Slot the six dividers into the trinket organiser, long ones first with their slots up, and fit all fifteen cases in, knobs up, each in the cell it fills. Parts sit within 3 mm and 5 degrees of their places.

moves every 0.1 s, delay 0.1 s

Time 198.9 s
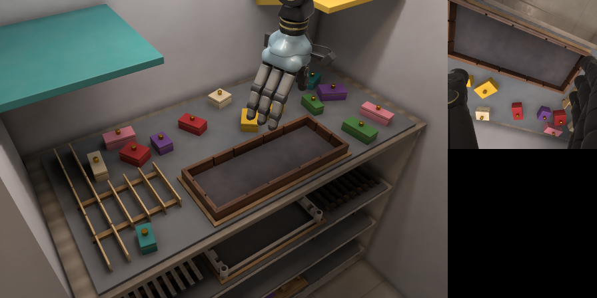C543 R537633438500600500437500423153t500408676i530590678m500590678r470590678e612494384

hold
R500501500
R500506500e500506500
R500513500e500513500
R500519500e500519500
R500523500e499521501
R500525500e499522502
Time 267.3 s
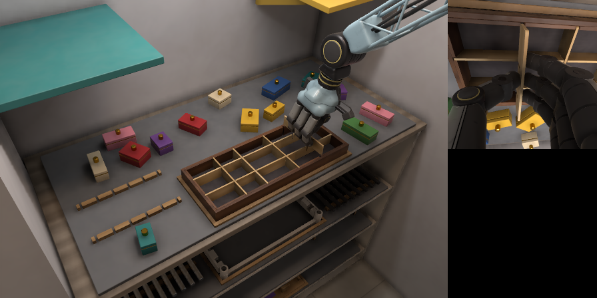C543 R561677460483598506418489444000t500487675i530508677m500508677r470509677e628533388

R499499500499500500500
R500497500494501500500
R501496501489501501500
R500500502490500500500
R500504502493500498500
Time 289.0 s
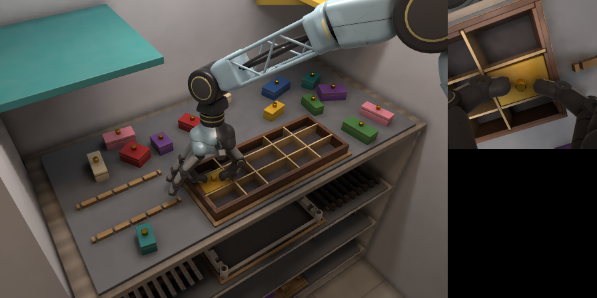C543 R494686422500599483402496481030t500472657i530612666m500525660r470613667e581557387

R495482493501499500500t500496501i500508494r500509492
R485482479502499500500t500503500
R475488465502499500500t500506500r500503497
R470494458503499500500t500507500
R469498458504498500500
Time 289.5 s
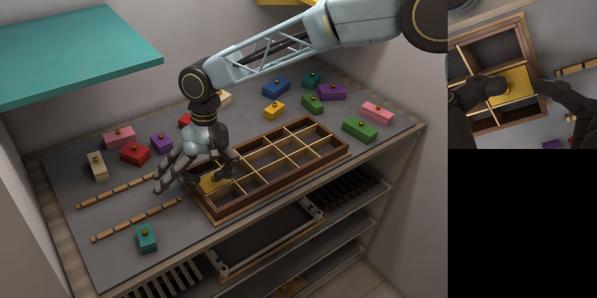C543 R488680413500599485402497479032t500469658i530625657m500524660r470624657e579555382

R469499457504498500500
R469500457503499501500
R469500457503499501500
R469500458503499501500
R469501458503499501500
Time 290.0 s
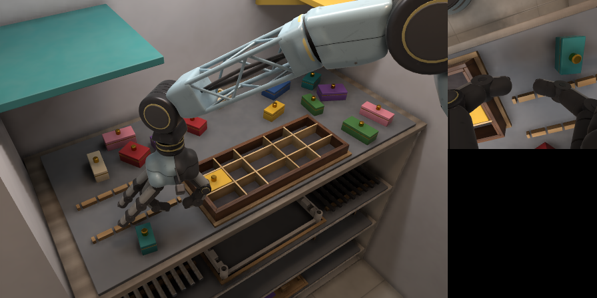C543 R471679391500600491403498477028t500474658i530624657m500524660r470624657e569556370

R472502460503498501500
R478503469
R484504478502499501500
R493502490
hold
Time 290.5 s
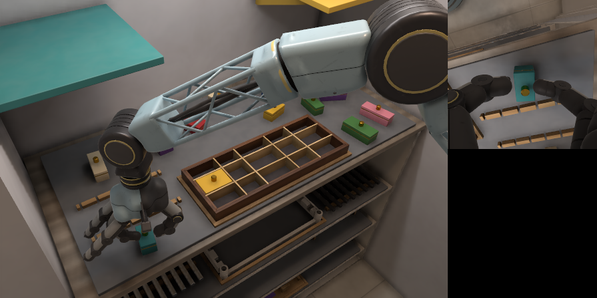C543 R457681372500600496403499474028t500474658i530624657m500524660r470624657e560560360

R500500501
hold
R499502503m500498500
R495510517t500503500m500495500
R491518527
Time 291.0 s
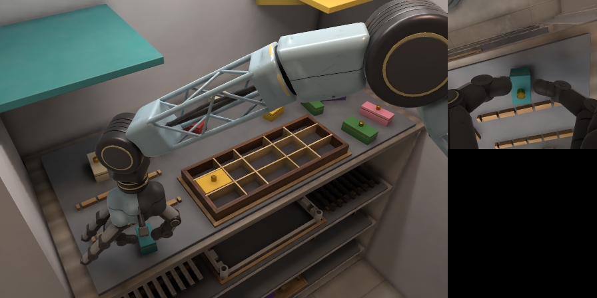C543 R457681372499600496403498474027t500474658i530624657m500524660r470624657e560560360

R493519522499501500500t500504499m500495500
R497513509t500504499m500495500
R500505502m500495500
Rt500503500m500495500
Rt500503500m500495500
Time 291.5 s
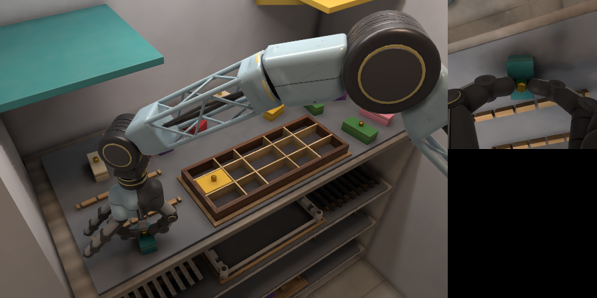C543 R454688380499600496403498475015t500478657i530624657m500517660r470624657e556567364

Rt500504500m500501500
Rt500501499m500496498r500500501
Rt500505497i500497503m500489494r500496504
Rt500508495i500493506m500482490r500493506
R500501500t500510495i500491508m500482490r500493506
R500498500t500511495i500492506m500482490r500492506
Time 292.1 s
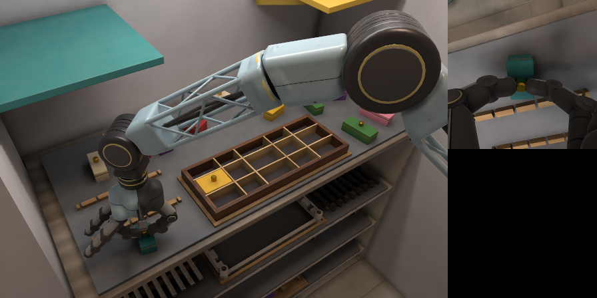C543 R454688380499600496403498475010t500481657i530622660m500513659r470621660e556567364

R501488501500503500500i500492506r500492506
R503476504499508501500i500493505r500492506
R510465512498514502500r500492505
R518462523498520502500r500492505
R526469533498523502500i500501499r500492505
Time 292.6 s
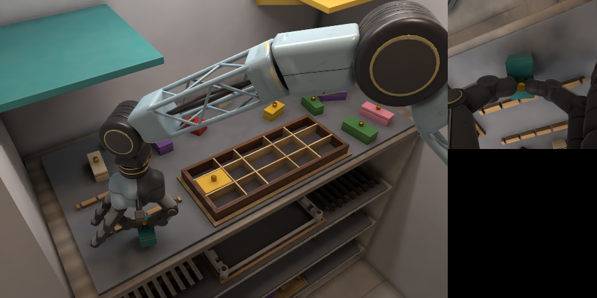C543 R456679382497600495401496486009t500481657i530607671m500513659r470610669e560562364

R530480538498523503500r500492504
R533490542498523503500
R535495543498523503500
R535498543498523503500r500495502
R534499543499523503500
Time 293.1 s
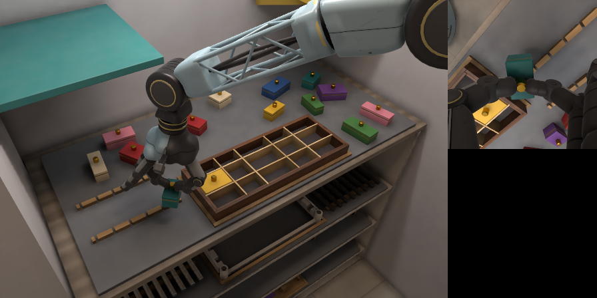C543 R472670402489599494405491529009t500481657i530603673m500513659r470599674e575550367

R534500543500523503500
R534500543500523503500
R535500543500523503500
R534501543501523503500
R533504541501523503500
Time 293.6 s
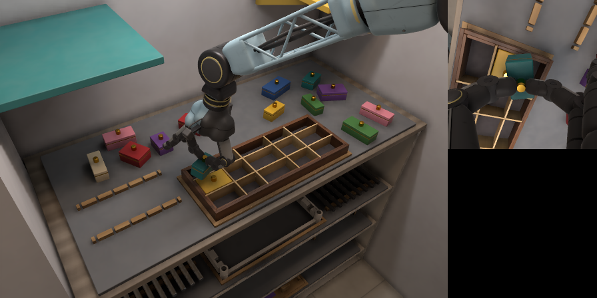C543 R490669426481598499427486567009t500481657i530603673m500513659r470595676e587544370

R531507538501522503500
R523512528501518502500
R514514517501512501500
R506509507501506501500
R502503502501502500500
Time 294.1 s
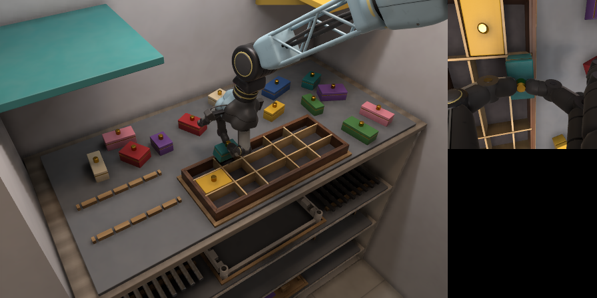C543 R504674443478597508455483588009t500481657i530603673m500513659r470595676e590543372

hold
hold
hold
R501500500
R501503500500501501500
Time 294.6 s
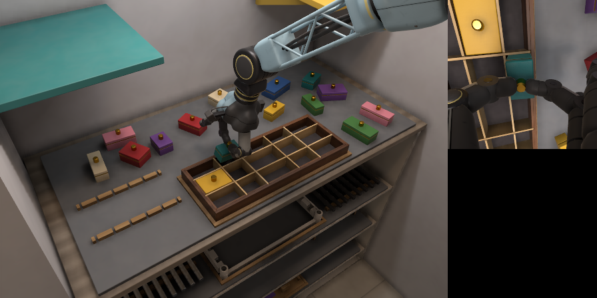C543 R504675444478597509457482589009t500481657i530603673m500513659r470595676e590543372

R503506501500501502500
R504505500
R504503500
R501505500498500496500
R497510501495500491500
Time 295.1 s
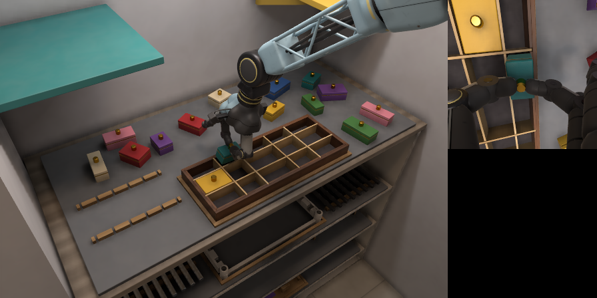C543 R506677444476597509458481589009t500481657i530603673m500513659r470595676e591543373

R493515502494500489500
R494517503495500489500
R496514502497500493500
R498511501498500496500
R500506501
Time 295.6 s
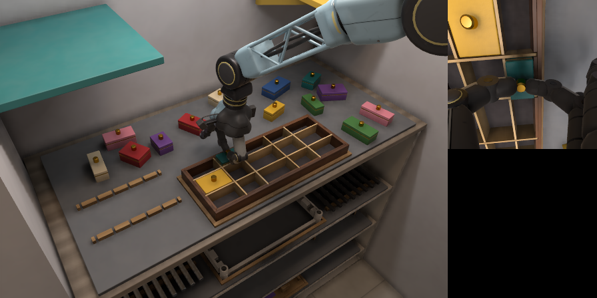C543 R504684444492600501456496590009t500481657i530603674m500513659r470595676e580552377

R500502500
hold
hold
R500501500t500508496i500504498m500486493
Rt500503499i500501499m500495498
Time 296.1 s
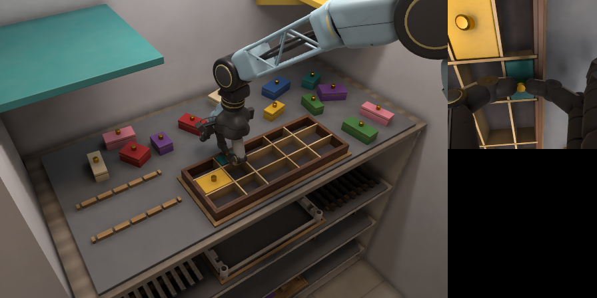C543 R504686444494600500456497590009t500481657i530603674m500513659r470595676e578553378

R500501500t500499500i500499500m500499500
Ri500499501m500500499
Rt500499499m500500499
Rt500499499m500501499
Rt500497500i500502499m500503500r500504498
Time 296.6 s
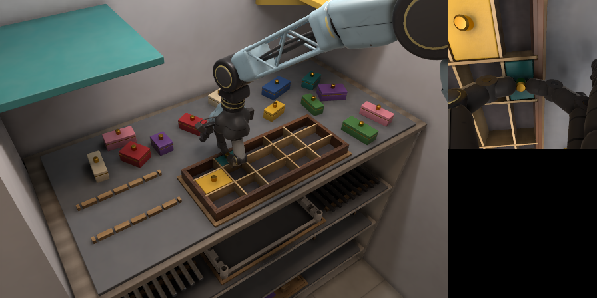C543 R504686444494600500456497590012t500479657i530604673m500515660r470595676e578553378

Rt500493501i500508494m500509500r500512494
Rt500492501i500514490m500510500r500520489
Rt500495501i500510492m500506500r500520488
Rt500497501i500509493r500516489
Rt500498501i500512490r500510492
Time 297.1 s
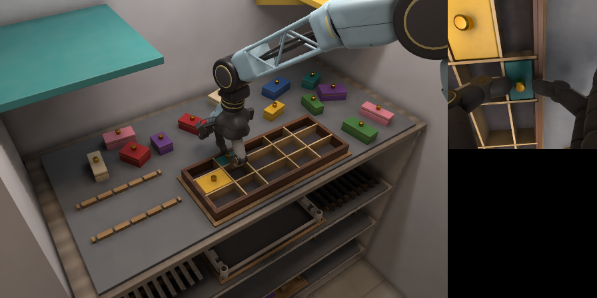C543 R504686444494600500456497590028t500473657i530612668m500524660r470613666e578553378

R500496501500499500500r500506494
R500486503501496499500i500511491
R499479511501491498500t500501500r500503497
R497479527502482497500t500502500r500503497
R496486543503475495500i500504496r500503497
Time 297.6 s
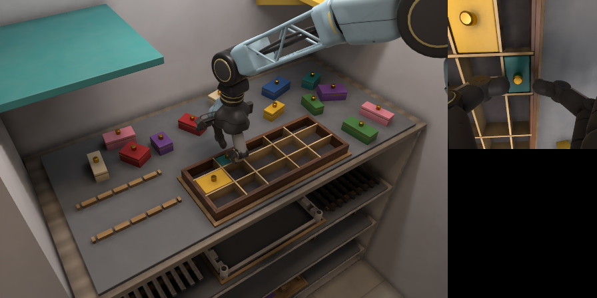C543 R503681446495600501450497587030t500471658i530621660m500524660r470620661e579553378

R494492550504472495500t500502500r500503497
R494496551505471495500r500503497
R495499551505471496500i500504496r500503497
R496500551506472497500i500503497r500503497
R496500552506472498500r500503497
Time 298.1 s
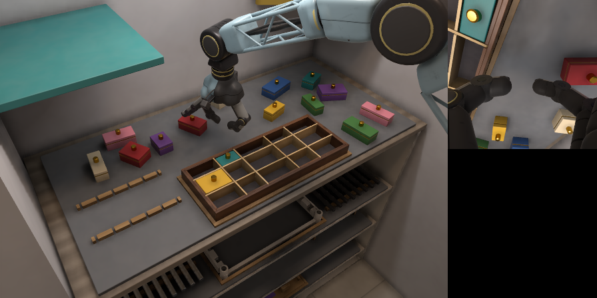C543 R501676472502600507414498551028t500473658i530621660m500524660r470618663e576564392

R495500551507472499500
R496501551507471499500r500505496
R496500551507471500500i500503497r500506495
R496500551507472501500
R497502551507472502500r500505496
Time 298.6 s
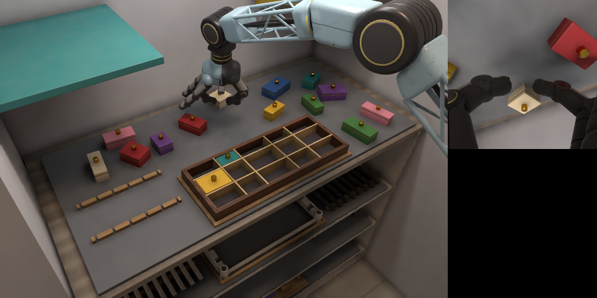C543 R499676500498598518400498499027t500473658i530620661m500524660r470618663e577578407

R497504550507472502500i500503497r500505496
R497506545507474503500r500505496
R497510534506480503500i500503497r500504496
R498510520504486502500i500503497
R498506509i500506494r500503497
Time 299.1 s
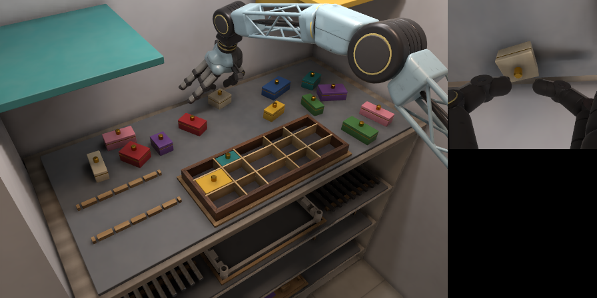C543 R498679525485596525411499454027t500474658i530618663m500524660r470623659e582593421

Rr500505496
R500499499r500503497
Rr500503497
R500503499t500503500m500497500r500501499
R500511499500500501500t500505500m500495500
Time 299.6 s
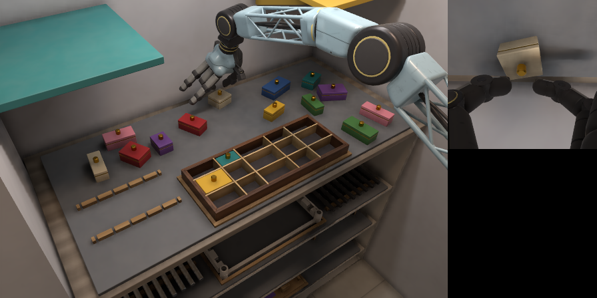C543 R497681527483595526414499449027t500474658i530619662m500524660r470624657e583594422

R500517499
R501516500t500504500m500495500
R500510499t500503500m500495500
R500505499t500503500m500495500
Rt500503500m500495500
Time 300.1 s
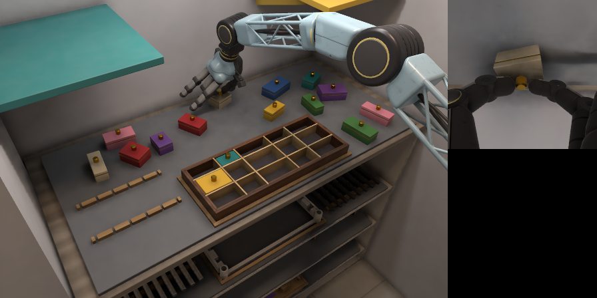C543 R497687527482595526414498449016t500479658i530619662m500518660r470625657e583596423

R500501500t500499500m500499500
Rt500502498i500505496m500495497r500498502
Rt500506496i500501499m500488493r500493506
Rt500511494i500497502m500482489
Rt500507496i500491507m500488493r500493506
